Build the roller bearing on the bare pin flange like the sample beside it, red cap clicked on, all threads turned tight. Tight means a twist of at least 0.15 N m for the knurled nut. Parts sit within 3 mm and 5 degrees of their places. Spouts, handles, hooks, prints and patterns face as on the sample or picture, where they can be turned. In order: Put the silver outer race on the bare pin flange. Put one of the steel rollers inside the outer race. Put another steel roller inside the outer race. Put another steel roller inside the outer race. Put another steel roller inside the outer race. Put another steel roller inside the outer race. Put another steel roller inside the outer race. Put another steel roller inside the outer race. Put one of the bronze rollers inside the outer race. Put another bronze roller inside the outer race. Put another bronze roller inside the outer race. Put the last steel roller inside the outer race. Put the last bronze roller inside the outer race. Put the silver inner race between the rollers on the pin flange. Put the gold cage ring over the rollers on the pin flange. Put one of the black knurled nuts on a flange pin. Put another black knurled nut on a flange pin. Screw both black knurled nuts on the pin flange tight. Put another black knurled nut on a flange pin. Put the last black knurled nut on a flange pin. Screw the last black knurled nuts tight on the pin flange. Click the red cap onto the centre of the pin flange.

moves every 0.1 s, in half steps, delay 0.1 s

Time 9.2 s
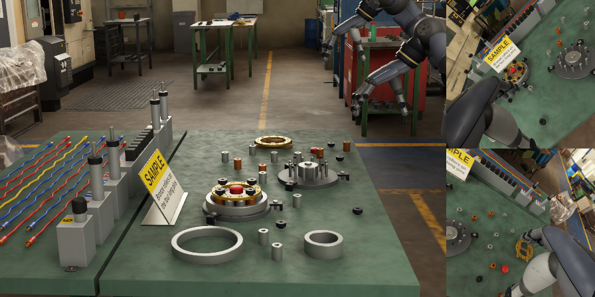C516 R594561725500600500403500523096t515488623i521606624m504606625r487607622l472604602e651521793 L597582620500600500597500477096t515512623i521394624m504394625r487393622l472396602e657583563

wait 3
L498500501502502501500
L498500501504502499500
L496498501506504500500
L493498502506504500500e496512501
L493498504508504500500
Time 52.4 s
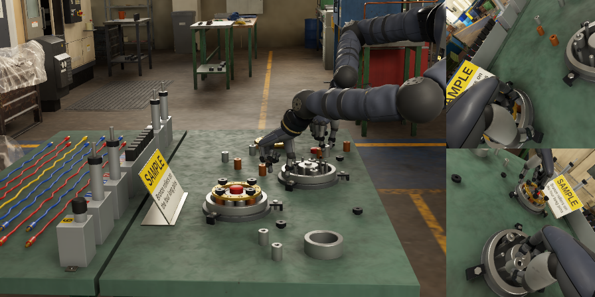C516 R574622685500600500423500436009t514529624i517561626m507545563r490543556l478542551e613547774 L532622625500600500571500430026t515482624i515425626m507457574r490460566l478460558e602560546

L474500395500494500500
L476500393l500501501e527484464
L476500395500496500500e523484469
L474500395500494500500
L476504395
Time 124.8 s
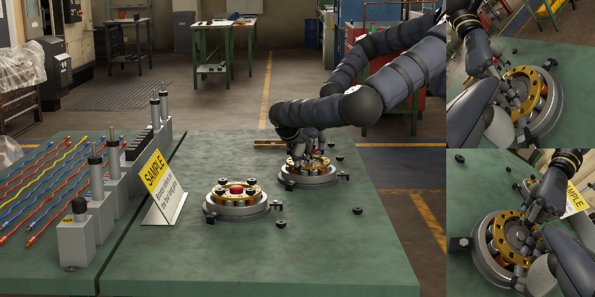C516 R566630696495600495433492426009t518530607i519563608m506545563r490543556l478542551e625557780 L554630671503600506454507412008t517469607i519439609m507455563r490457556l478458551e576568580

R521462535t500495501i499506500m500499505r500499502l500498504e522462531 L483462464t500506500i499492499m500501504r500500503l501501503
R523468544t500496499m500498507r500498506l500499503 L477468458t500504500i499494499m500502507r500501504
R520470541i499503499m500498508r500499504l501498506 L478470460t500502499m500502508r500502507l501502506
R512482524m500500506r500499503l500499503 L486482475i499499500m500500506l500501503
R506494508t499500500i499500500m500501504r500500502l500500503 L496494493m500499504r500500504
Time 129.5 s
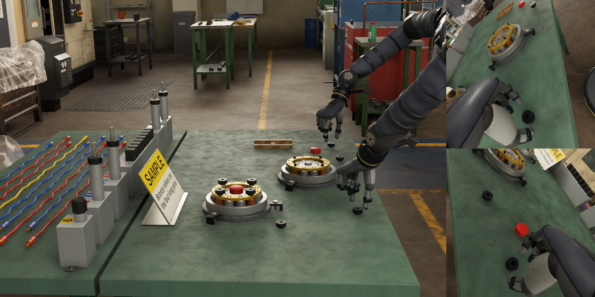C516 R594638774500600500425500434027t515518624i515576625m506543574r490540566l479539560e674544803 L583638611500600500537500407028t515483624i515424626m507456574r490460566l479461560e616535537

hold
hold
R502510499t500505500i500496500 L499510502t500494500i500505500
R503520497 L498520501
R501522498t500505500i500496500 L498522499i500506500
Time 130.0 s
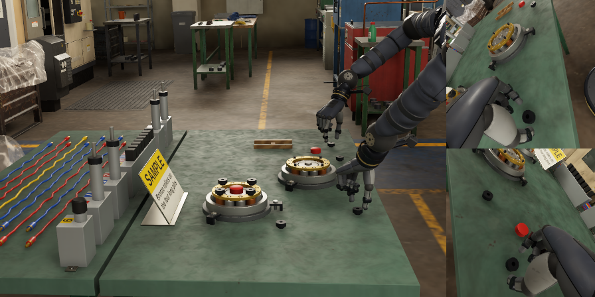C516 R595640773500600500425500434024t515519624i515574625m506543574r490540566l479539560e674545803 L583639612500600499537500407024t515480624i515426626m506456574r490460566l479461560e615537537

R498518499t500504500i500496500 L498518499t500496500i500506500
R500512500t500504500i500496500 L500512500t500496500i500506500
Rt500504500i500496500 Li500506500
R500500500t500504500i500496500 Lt500496500i500506500
Rt500504500i500496500 L500500500t500496500i500506500
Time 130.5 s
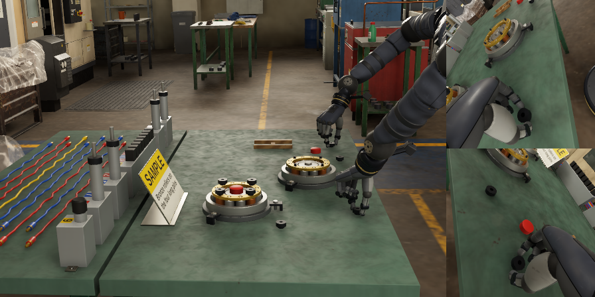C516 R595643773500600500425500434014t515526624i516568625m506543574r490540566l479539560e673547803 L583643612500600500537500407013t515474624i515435626m506456574r490460566l479461560e614539537

Rt500504500i500496500 Lt500496500i501506500
Rt500504500i500496500 Lt500493498i501508497m500500499r500500499l500500499
Rt500503499i500497499 Lt502484495i503516494m500500497r500500497l500500497
Rt500508498i500492498m500500497r500500498l500500498 Lt503476492i504522491l501500497
Rt501512496i502488496r500500497 Li504520492m500500497r500500497
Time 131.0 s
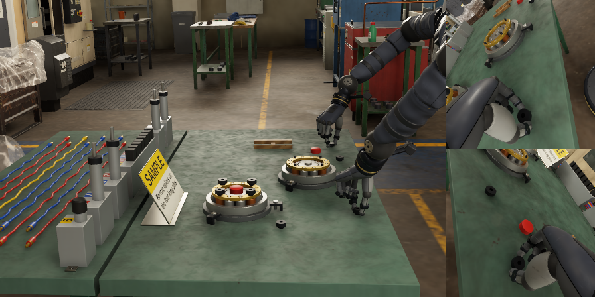C516 R594643773500600500425500434011t515529624i515565625m506543574r490540566l479539559e672547803 L583643612500600499537500407010t515472624i516439625m507456572r490460564l479461557e614539537

R500498500m500500497l501500497 L500498500i503522492m500500497r500500497l501499497
R500488500t501513496i502487496m500500497r500500497 L500488500i502522491m500500497
R501474498500498500500m500500497r500500497l501501498 L499474502500498500500m500500497r500500497
R499446489500492500500m500500497l500500498 L497448510500490500500m500500497r500500497l500500498
R493424473500488500500m500500497r500500497l500500498 L490428520500480500500
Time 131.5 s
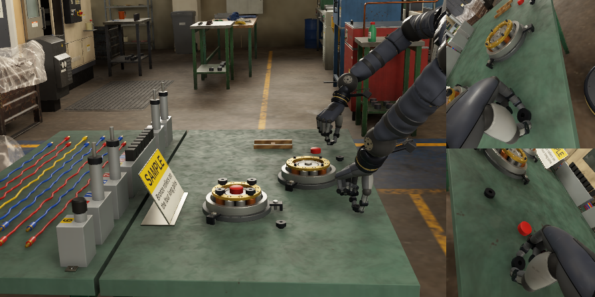C516 R595639773500600500426500433009t515530624i516564625m506544569r491540561l479540556e674544803 L583639612500600499539499408010t514472624i515439625m507456568r490460560l479460554e616535537

R483434443500486500500e485472502 L476436547500476500500m500500497r500499497l500500498
R477456414500484500500m500500497r499500497l500501498e457480498 L460454576500474500500
R468476400501482498500e440496493 L449474592500474500500m500500497l500499499
R465492396501484498500m500500497r500501498l500501498e430500491 L446490595500476500500
R467500395498484499500e419502483 L447496597500476500500m500499498r499499499l500499499e421578552
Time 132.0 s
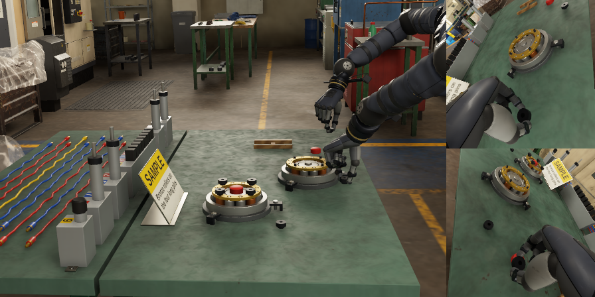C516 R588626750500600501437501422009t515530624i516564625m506544565r490540558l478541553e663540802 L572626632500600499560499420010t515472624i515439625m507456564r490459557l479459552e606546542

R472498394498484499500e415502478 L452498597500474500500e419574566
R474498395500484500500m500501499r499501499l500501499e415504472 L450498596499474502500
R471500396499484502500e414504465 L450500596501476502500t504477493i504521492r500498499l500499499
R469500396499484502500e414504459 L450500596501476502500
R469500396500484500500t502514496i502487496r500502499e412504450 L450500594500476500500
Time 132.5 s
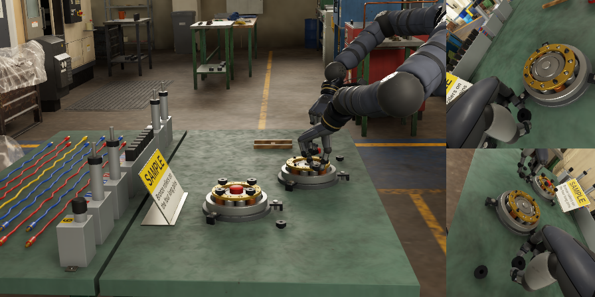C516 R580626723500600500449500414009t515530624i516564625m506545563r490542556l478542551e638541793 L559625657500600500576500435010t515472624i516439625m507455563r490457556l478458551e585564564

R469498396500484500500 L457500586500476500500
R471498396500484500500t502515496i502486496 L466498569499476502500
R475500404500484500500 L483498537499486502500
R478500417499486502500e444512442 L495498511
R487498451499492502500t502515495i502484495e468504466
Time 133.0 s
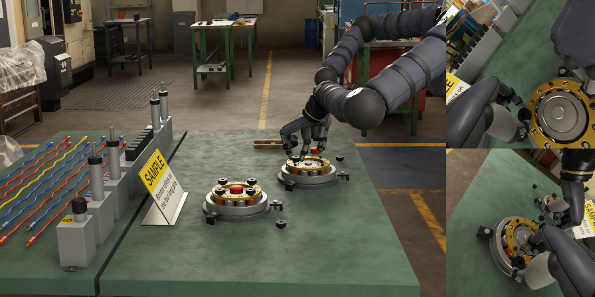C516 R572626694500600501464501407009t515531624i516565625m506545563r490543556l478542551e618544777 L550625674500600499587500450010t515471624i517438626m507455563r490457556l478458550e578572581

R497498482t502516495i502483494e492500491 L502500499
Rt502517495i502482494 Lt505478492i502522491
hold
hold
hold
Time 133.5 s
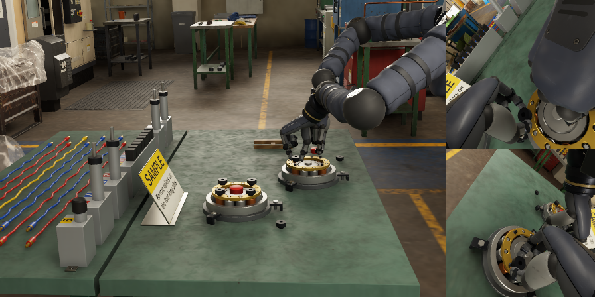C516 R571626692500600500465500406009t516531624i515564625m506545563r490543556l478542551e617544775 L550625674500600499586500450010t516471624i517438626m507455563r490457556l478458550e578572581

L499500496
hold
hold
hold
R504498501 L498504499
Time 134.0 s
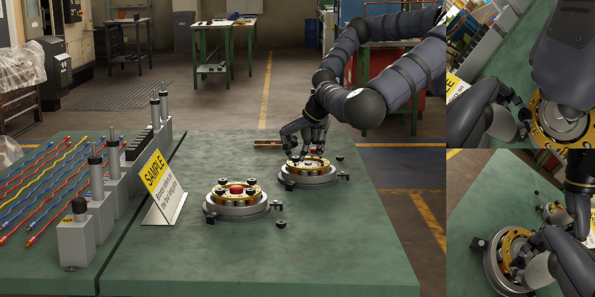C516 R571626692500600500465500406009t516531624i515564625m507545563r490543556l478542551e617544775 L550626674500600499586500450010t517471624i517438626m507455563r490457556l478458550e578572580

R506500500 L496508499
R506504500 L498510499
R502510499 L500510500500506500500
R500512500 L499508502500538500500
R500512500500504500500 L500504500500570500500
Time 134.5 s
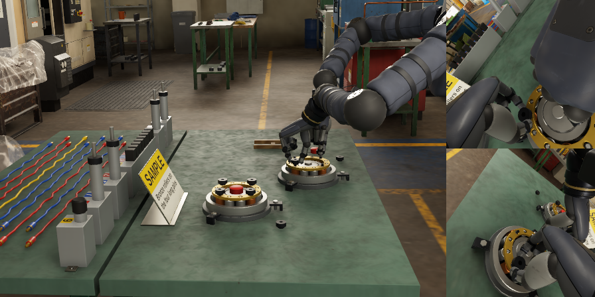C516 R572627691500600500465500406009t516531624i515564625m507545563r490543556l478542551e617545775 L549628674500600499580500439010t517472624i517439625m507455563r490457556l478458550e578571579

R500508500500522500500t501518494e509514507 L501504498501572498500
R502504501500542500500e523540515 L501504498501562498500e485454487
R502504501500552500500t501520493i503480493e535568516 L501504498500556500500
R499504502500564500500t502521493e543594508 L501502498500540500500
R499504504500580500500
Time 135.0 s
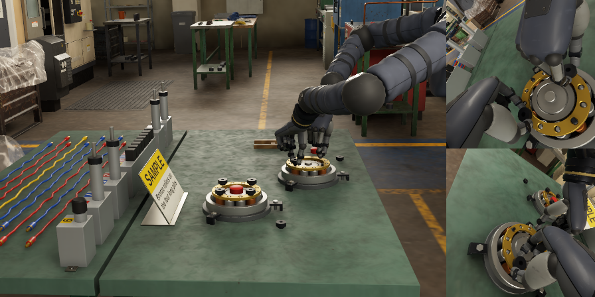C516 R573628691500600500432500427008t514531624i515564625m507545563r490543556l478542551e624559778 L549628674499600500536500407010t518472624i517438625m507455563r490457556l478458550e575560575

R499502504500568500500
R499502504502534501500 Le498494501
R498504506t503519493i504478492
hold
R500500500500500500500 Lt500479493
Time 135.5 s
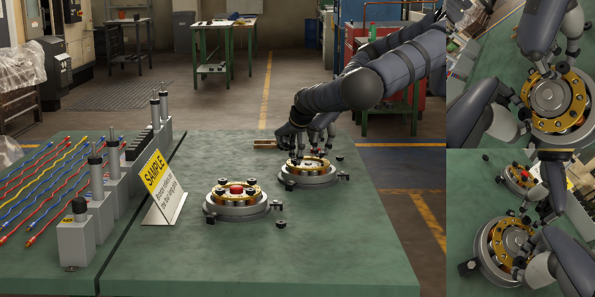C516 R572628691500600500413500451007t515532624i516564625m507545563r490543556l478542551e626567776 L549628674499600500535500406010t518471624i517438626m507455563r490457556l478458550e575559575

hold
hold
hold
hold
R499502502t501511497i501488497 L499504498t501488497i501513496
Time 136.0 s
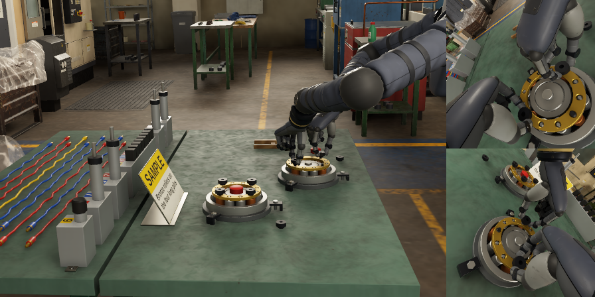C516 R572628691500600500413500450008t515532624i516564625m507545563r490543556l478542551e626567776 L549628674499600500535500406010t518471624i517438626m507455563r490457556l478458550e575559575

R501504504t500501500i500499500 L499506498t500499500i500501500
Rt500499500i500501500 L501506498498502499500t500501500i500499500
R499506504t500497500i500502500 Lt500502500i500498500
Rt500496500i500502500 L498504499t500504500i500498500
R499502502500494500500i500502500 L499502502500494500500t499505500i500495499m500501502r500501502l500501501
R502500501502464501500 L502500501500464500500t498503500i499495499m500501506r500502504l500501503e517538499
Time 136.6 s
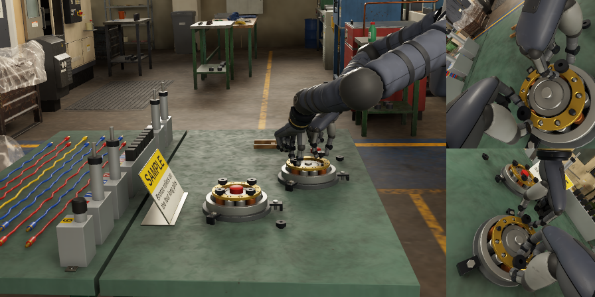C516 R572629691500600500414500449014t515528624i516569626m507545563r490543556l478542551e627567777 L549629674500600499536499407016t518475624i517433626m507455563r490457556l478458551e575560576

R502498499502432499500 L502498501500434500500r500504505l501502506
R500498500500426500500t500498500m500499504r500499502l500499501e465416505 L500498500502448501500m500500506r500502506l501501504
R498498501498434499500m500499506l500500503 L498496501501478502500i499500500m499500506r500500504
R496498501498442499500t500497500m500499507r500498506l501498505 Lr500500502l500500502
R498498499498462499500m500500505 Lt499500500r500500502
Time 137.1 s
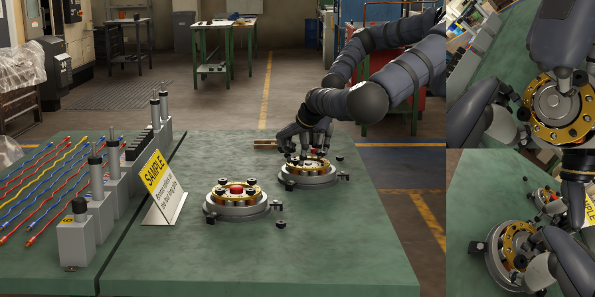C516 R572629692500600501454501411016t515526624i516569626m507543567r490542558l478541553e619550777 L549628674500600500565500424019t516477624i515429625m506456572r490460563l479460556e578568576

R500498500i499500500m500500504l500500503 Lm500500502r500500502
Rr500500503l500500502 L502500501r500500502l500500502
Rm500500502 Lr500500502
Rm500500502r500500502
Rr500500502l500500501
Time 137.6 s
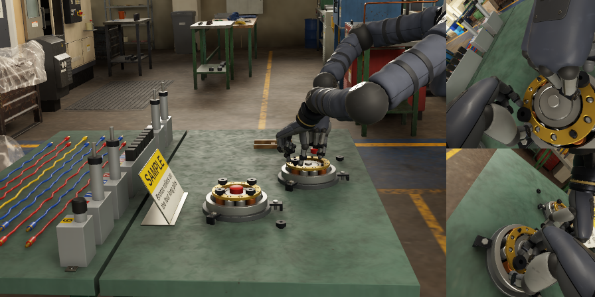C516 R572629692500600500464500407017t515524624i515569626m507543572r490541564l478540558e619550776 L549628674500600500565500424019t515477624i515429625m506457574r490460566l478460559e578568576

R505500489 L504500495l501501501
R520502466 L515502483
R532502469r500499501l501499501 L528504483
R532502513m500500501e515492519 L540502505
R517500549 L535502531i501507500
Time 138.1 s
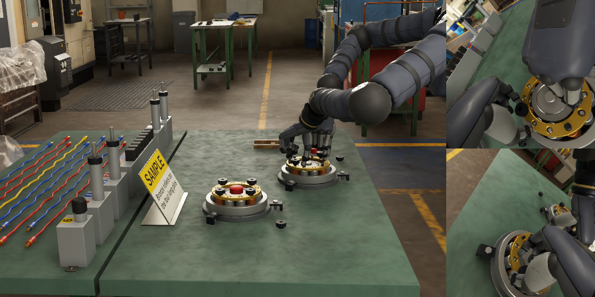C516 R577629689500600501464501407017t515524624i515569626m507543574r490540566l479539559e619550776 L554629672499600500565501424022t515477624i514422626m506457574r490460566l479461560e580568574

R486498544 L502502552i501510499
R459500528 L466500546i500504500
R442502523500498500500 L452500507i500501500
R431500516 L451500474i500499500
R450500478i499490498 L448502462
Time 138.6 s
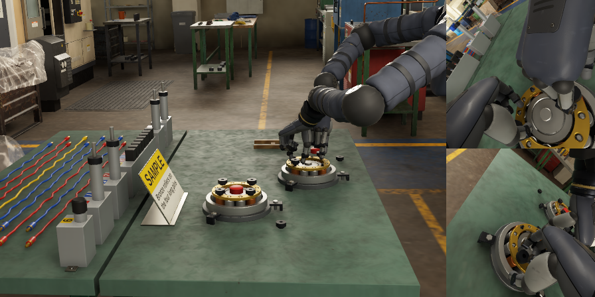C516 R569629696500600500465500406020t515524624i515575626m507543574r490540566l479539559e620551777 L550629678500600500564500424019t519477624i515431625m506457574r490460566l479461560e577569580

R481500451i500497499e467496464 L459500455t492497500
R514500456i500499500 L495498445t491489500
R541500472i500501500 L534500454t497494500
R557500477 L546500492t500498500
R563500489t508503501 L548498528t501501500e496510513
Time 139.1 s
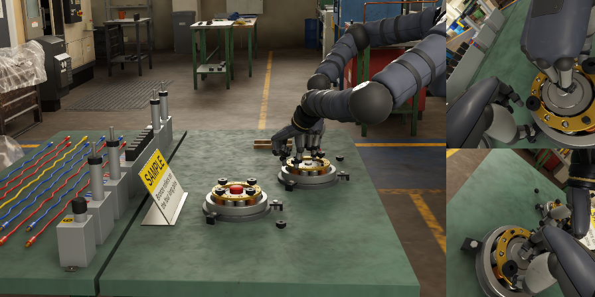C516 R570629688499600501465501406023t506518624i515569625m507543574r490540566l479539559e616549773 L548629667500600500565500424017t514475625i515430625m506456574r490460566l479461560e581567571

R552498521t512510500 L552498538t501501500
R521500550e531486538 L543500546i501506500
R486500542t500502500 L502502552i501510499
R457498525 L465500544i500504500
R442500523t498499500 L452500507i500501500
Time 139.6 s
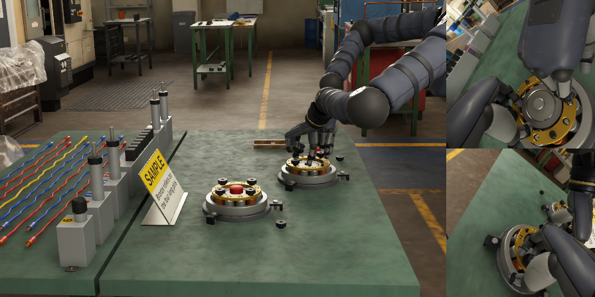C516 R575629694500600500466500406019t516524624i516573626m507543574r490540566l479539559e620548778 L553629680499600499565500424017t515476624i515431625m506457574r490460566l479461560e577571581

R435502517 L451500474i500499500
R454504479i499491499 L450500463
R481500449i500497500e467498462 L459500455t492497500
R513500456i500499500e481486480 L492500441t491491499
R539500472 L530502452t495493499
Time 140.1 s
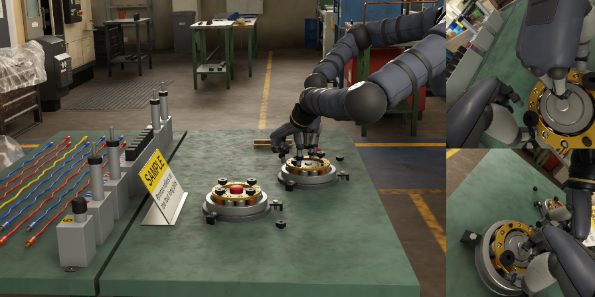C516 R567629689500600500465500406018t514523624i515569625m507543574r490540566l479539559e614548771 L545629670500600500565500424019t516477625i515430625m506456574r490460566l479461560e579566574

R558500477 L548500493t499498499
R565500489t508503500 L550496529
R554498522t513510500 L552498538t501501500
R521498550e531488538 L544500544i502506499e488516534
R484500541t500502500e515490519 L502500552i502510499
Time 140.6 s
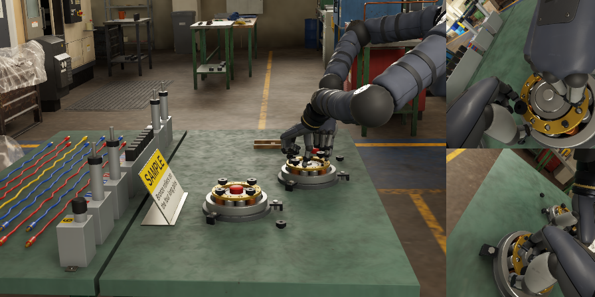C516 R578629691500600500465500406018t516523624i515569625m507543574r490540566l479539559e619546778 L556629673500600500565500424020t515476624i515425626m506457574r490460566l479461560e580570576

R457500525t498500500e497498497 L462498545i500503500
R442502523 L452502507
R432502518 L451502474
R454504479i500492499 L450502463
R481500449 L459500453t492497500
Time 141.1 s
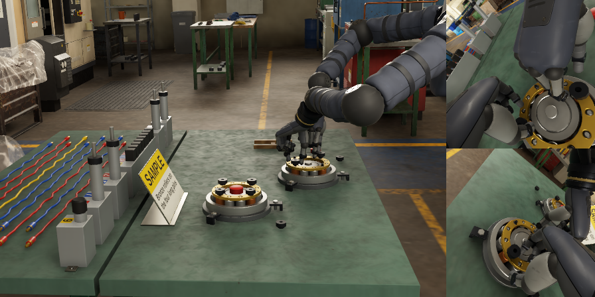C516 R566629694500600500465500406017t515524624i515570625m507543574r490540566l479539559e616548774 L547629676501600500564499424027t525485625i515430626m506457574r490460566l479461560e577568579

R515500454i500499500 L492500441t491490499
R539500472e494478498 L530502452t495493499
R557500477i500501500 L548500493t499498500
R563500489t508503501 L551498527
R554498522t514510501 L552498538t501501500
